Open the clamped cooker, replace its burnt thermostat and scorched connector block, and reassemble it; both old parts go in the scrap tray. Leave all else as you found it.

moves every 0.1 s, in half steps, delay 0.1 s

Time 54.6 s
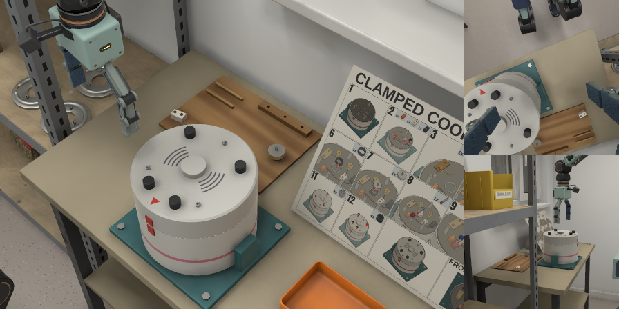C549 R442690441500600500435500576138e368584410

hold
B500499500
B501495500
B502490500
B502485500
B503481500
B503477500
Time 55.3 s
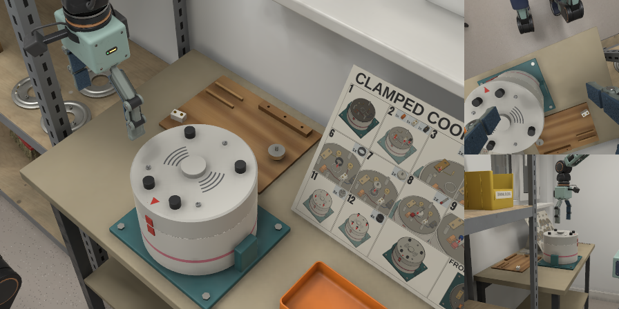C549 R445690439500600500435500576138e371584407

B504473499
B505470499
B505468500
B505465500
B505465500
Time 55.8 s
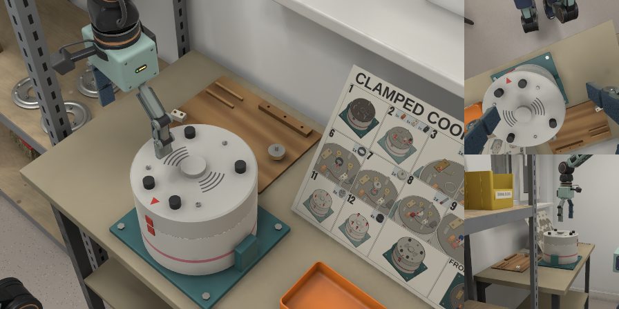C549 R457690429500600500435500576138e383584397

B506464500
B506464499
B505464499
B505465500
B505468500
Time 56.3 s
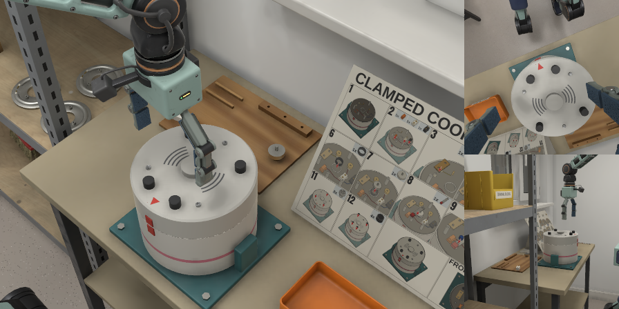C549 R472690415500600500435500576138e398584383

B505471500
B504474500
B503477500
B503480499
B502485499
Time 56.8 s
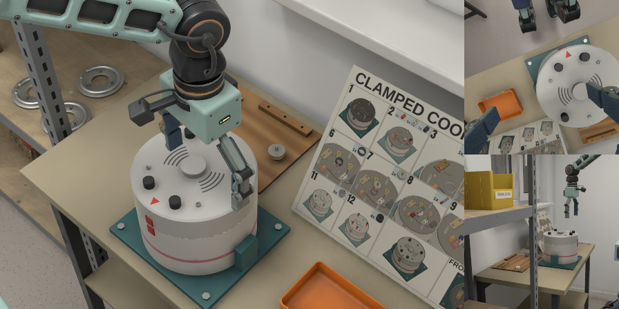C549 R484690404500600500435500576138e410584373

B502490500
B501495500
hold
hold
hold
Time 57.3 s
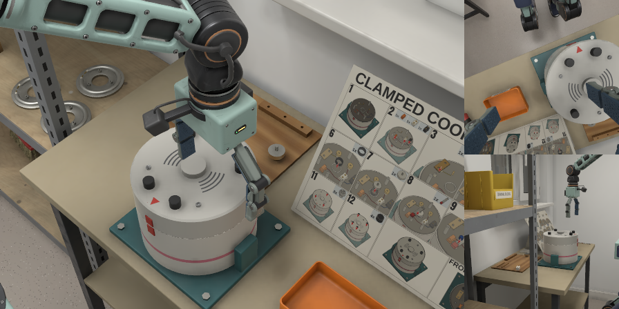C549 R488690401500600500436500577138e414584370

hold
hold
R494502506500544500460
R485504514500586500460
R472510526500602500460
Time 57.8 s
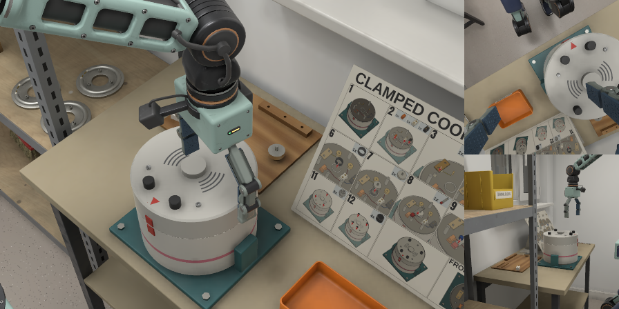C549 R487691402500600500455500589135e414584370

R462514535501602498460
R454516545500604500460
R449516548500602500460
R447518549500602500460
R447516549502600501460
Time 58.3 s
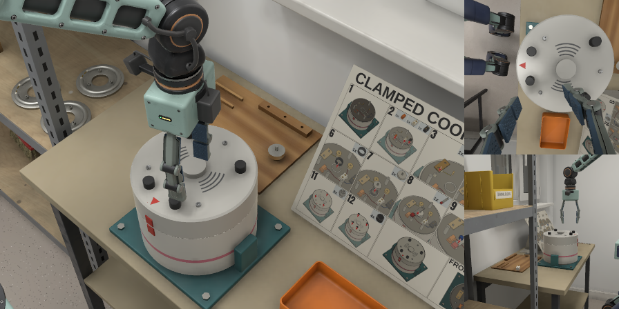C549 R475695413500600499549500587067e410584371

R449518548502600501460
R449520548502604501469
R456520542500602500500
R462520535500604500500
R472522526502600501500
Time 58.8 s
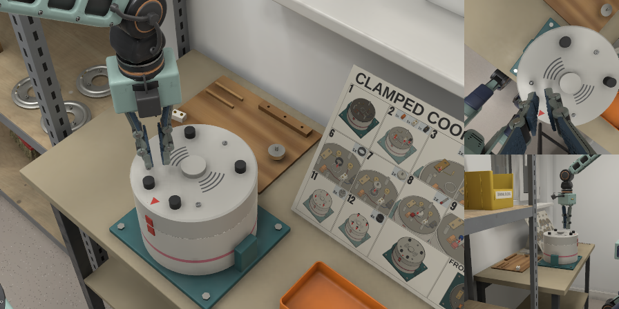C549 R462700425500600499599500510015e408584373

R481522519502592501500
R490514509502558501500
R497506503
R500500500500502500500
R500500500
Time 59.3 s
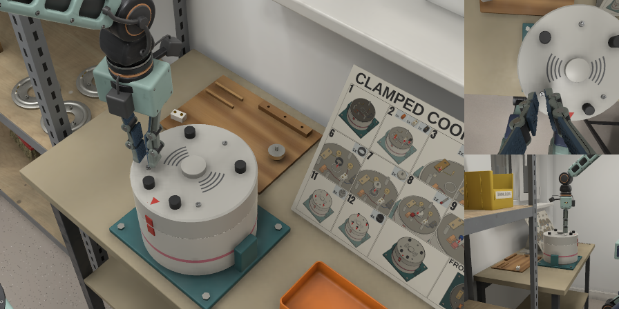C549 R458704429500600500591500458015e408584376

hold
hold
R501508498500488500500
R499516497500476500500
R499518497500474500500
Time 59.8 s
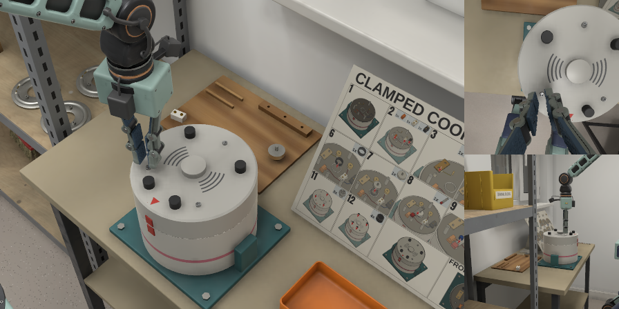C549 R458705428500600500593500463015e409584376

R501518498500478500500
R500516500500488500500
R500512500
hold
R500506500500500500493
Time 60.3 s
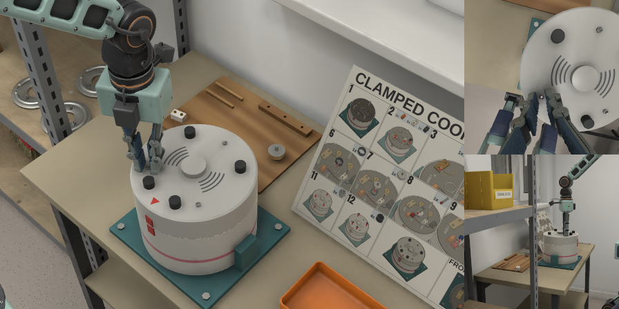C549 R458708428500600500597500476015e410585378

R500506500500500500493
R500506500500500500493
R500504500500500500492
hold
hold
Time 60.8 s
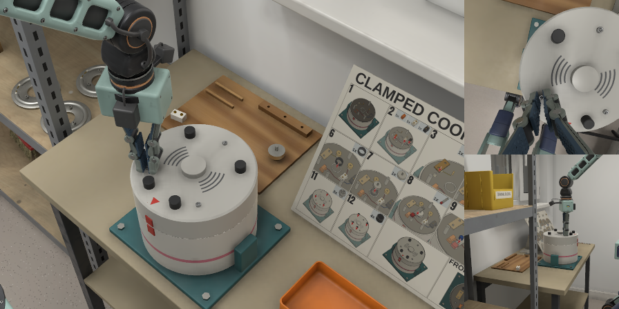C549 R458708428500600500597500476008e410585378

hold
hold
R500502500500460500500
R500502500500418500500
R500500500500404500500
R500500500500402500500
